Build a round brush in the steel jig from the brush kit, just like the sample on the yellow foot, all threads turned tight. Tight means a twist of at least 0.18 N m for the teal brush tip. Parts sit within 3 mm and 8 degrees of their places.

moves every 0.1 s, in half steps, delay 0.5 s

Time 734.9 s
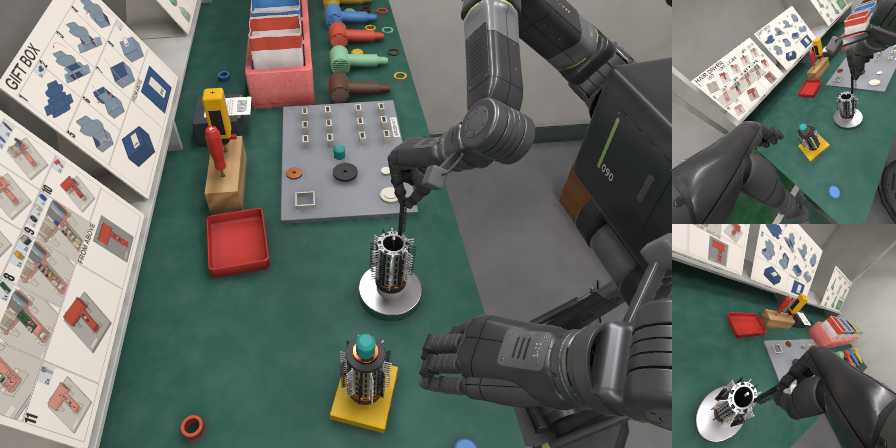C548 R525651399493600504428492569000t515538624i517551626m507545562r490543556l478542550e562587455 L537626310508598516589500454096t515512623i521394624m504394625r487393622l472396602e608632284

R502550501500540500500e465564474
R503540502500540500500e467566478
R504524501499538502500e477554481
R508512499500536500500e484544481
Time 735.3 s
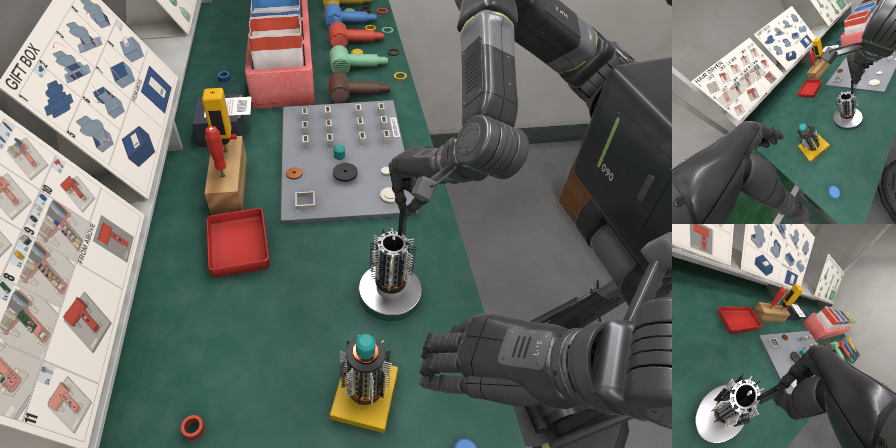C548 R525657399494600505438492578000t515538624i517551626m507545562r490543556l478542550e560590452 L537626310508598516589500454096t515512623i521394624m504394625r487393622l472396602e608632284

R508502496500534500500e497524478
R508500496500532500500e507506470
R506500495500532500500e514496468
R506500495500528500500e514494471
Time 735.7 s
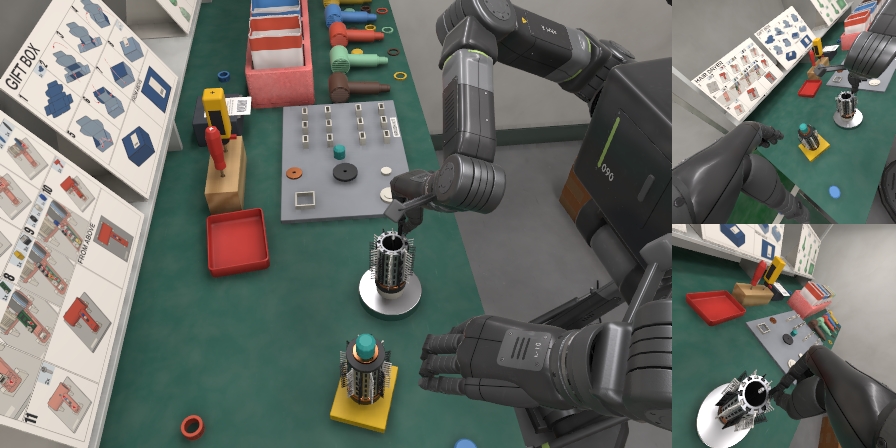C548 R525667399496600507462492592000t515538624i517551625m507545562r490543556l478542550e554601447 L537626310508598516589500454096t515512623i521394624m504394625r487393622l472396602e608632284

R506500499500504500500e506498489
R503500502500480500500e496502509
R502498504498464499500e489506522
R502496504500462500500t503510497i502490496e489506522
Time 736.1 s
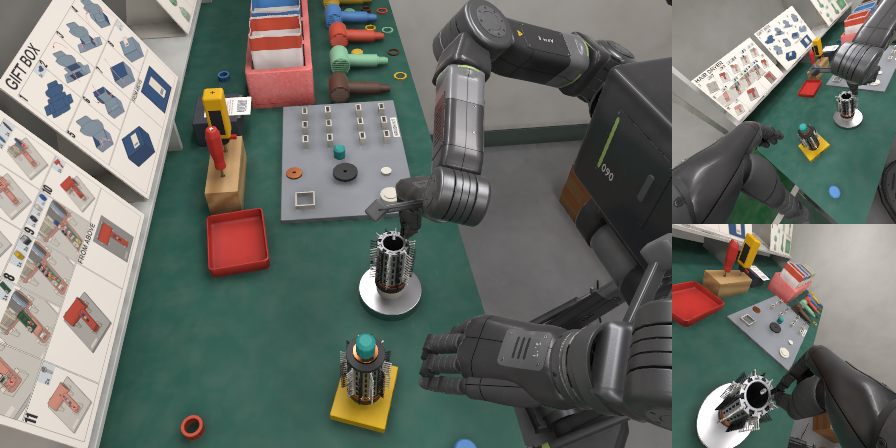C548 R527668398497600508487492599000t514539624i517551626m507545562r490543556l478542550e554606441 L537626310508598516589500454096t515512623i521394624m504394625r487393622l472396602e608632284

R502496504499474502500t501503499i501497499
R502492504t499500500i500501500
Rt499499500
R502494501t499498500i499501500
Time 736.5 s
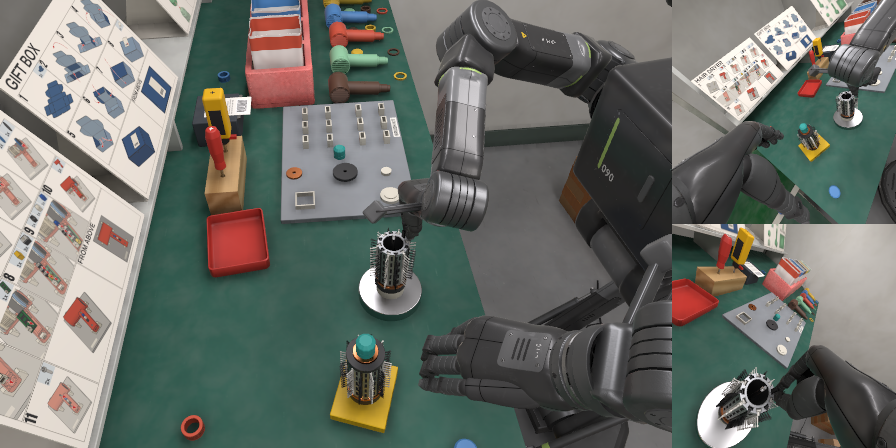C548 R527668397497600508483492598000t515538624i517551626m507545562r490543556l478542550e554605441 L537626310508598516589500454096t515512623i521394624m504394625r487393622l472396602e608632284

R502486501t500498500i499502500
R503474502t500494500i499507500m500500502r500499501l500499501
R502460504t501494500i499509500r500499502l501497503e514476495
R502454504t501496500m500499507r500498506l500499504e519468494
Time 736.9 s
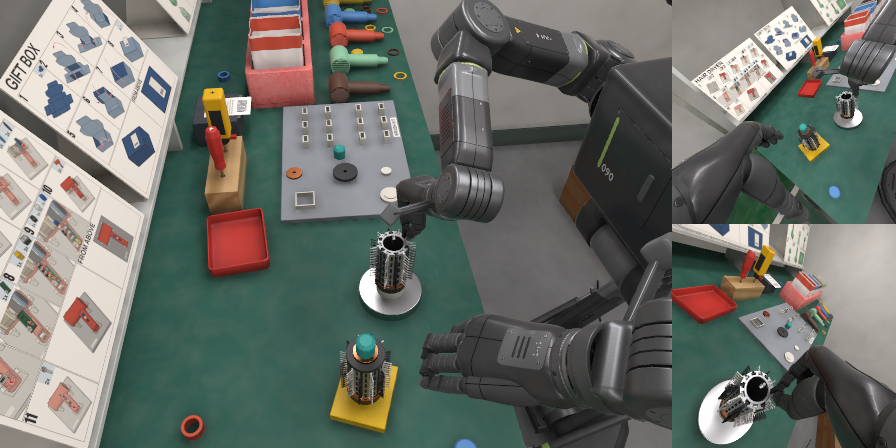C548 R527667398496600507469492595000t514537624i517553626m507545562r490543556l478542550e552606445 L537626310508598516589500454096t515512623i521394624m504394625r487393622l472396602e608632284

R502458504t501500500m500497506r500499504l500499503e519468494
R503468502m500499507r500497504l501500505e515476493
R500482503m500500505r500498503l501499504
R500492503m500500502r500499503l501500504
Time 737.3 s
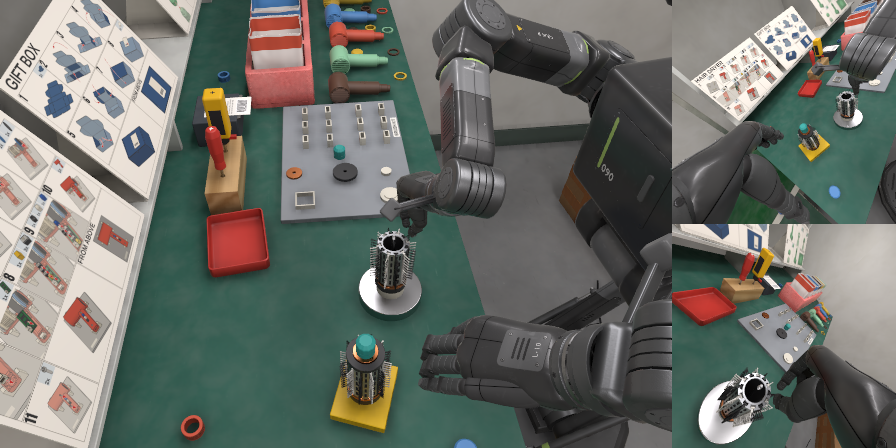C548 R527664397496600507469492595003t514533624i516557626m507545564r490542556l478541551e553604445 L537626310508598516589500454096t515512623i521394624m504394625r487393622l472396602e608632284

Rm499500502l500500502
Rr500501501
Rr500501501
Rt500498500i500502500m500500501
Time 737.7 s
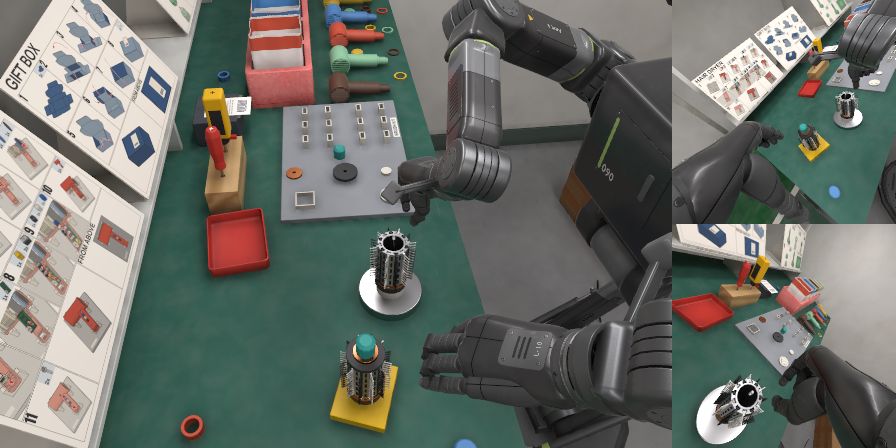C548 R527657397496600507469492595006t515531624i515563626m507543571r490539562l479539557e556598445 L537626310508598516589500454096t515512623i521394624m504394625r487393622l472396602e608632284

Rt499489502i500513502m500501512
Rt499474503i502526502m499513534r500500501
Rt500464500i505535499m499542546
Rt501468496i508529496m499553536
Rm502547515
Rm502526502
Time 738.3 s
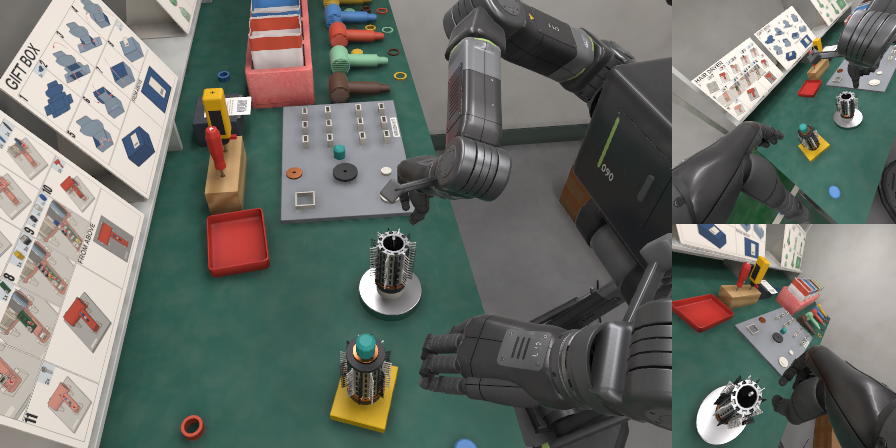C548 R527657397496600507469492595007t515531624i515563626m506543574r490540565l479539559e557598444 L537626310508598516589500454096t515512623i521394624m504394625r487393622l472396602e608632284

hold
Rt500499500i500501500m500504500
hold
hold
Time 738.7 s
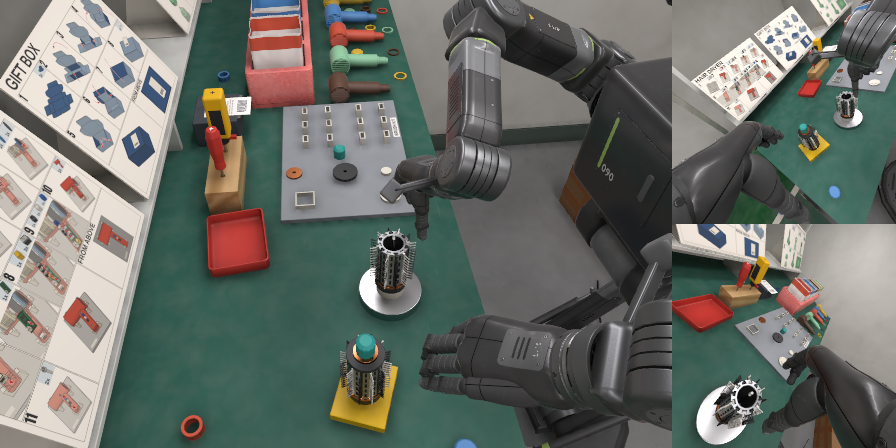C548 R527657397496600507469492595078t515496625i520599626m505580623r490540566l479539559e557598444 L537626310508598516589500454096t515512623i521394624m504394625r487393622l472396602e608632284

hold
R496508522500490500500t500505502i500490502m500494500
R488518543500480497500t500511501i500485501m500489500
R480526567500470497500t500511501i500486501m500488500e497478565
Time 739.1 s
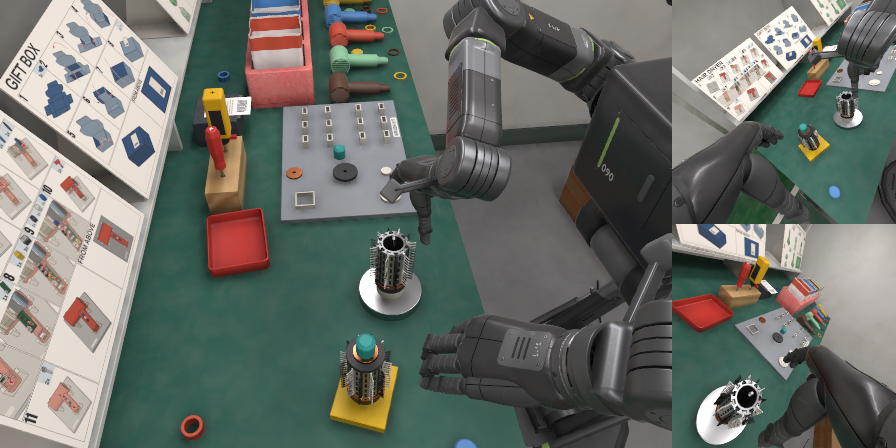C548 R527657397496600507469492595096t515488623i524606624m507606625r490540566l479539559e557598444 L537626310508598516589500454096t515512623i521394624m504394625r487393622l472396602e608632284

R476532579498464499500t500511500i500492500m500488500e502474578
R474534585498460499500t500505500i500496500m500495500e499482589
R476536584500460497500t500505500m500495500
R474534583500462497500t500504501m500498500
